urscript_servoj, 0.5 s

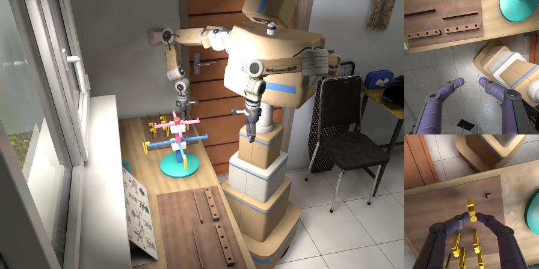R joints 61 83 -123 120 -33 -28 74, 134 -441 102, 0 2 -100, 80 60 1, 6, tips 0 -9 145, 0 14 146. L joints 114 12 -109 105 -70 18 -133, 356 119 350, 0 0 -100, -72 -70 0, 27, tips 0 22 146, 0 -22 147. Torso joints 607. Base. Camera 1419 688 1177, -65 -51 -57, -61 79 -1
servoj([1.0674, 1.4550, -2.1390, 2.0896, -0.5681, -0.4897, 1.2949]) # right
rq_move(242) # right
set_thumb([0.000, -0.009, 0.145]) # right
set_index([0.000, 0.014, 0.146]) # right
servoj([1.9823, 0.2030, -1.9053, 1.8379, -1.2203, 0.3126, -2.3186]) # left
rq_move(200) # left
set_thumb([0.000, 0.022, 0.146]) # left
set_index([0.000, -0.022, 0.147]) # left
set_torso([0.607])
set_base([0.000, 0.000, 0.0000])

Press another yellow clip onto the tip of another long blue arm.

servoj([1.2134, 0.9902, -2.0505, 2.3043, -1.0297, -0.6444, 2.0838]) # right
rq_move(255) # right
set_thumb([0.000, 0.020, 0.126]) # right
set_index([0.000, -0.030, 0.116]) # right
servoj([1.9848, 0.2033, -1.9033, 1.8398, -1.2213, 0.3146, -2.3168]) # left
rq_move(199) # left
set_torso([0.606])
set_base([0.000, 0.000, -0.0001])
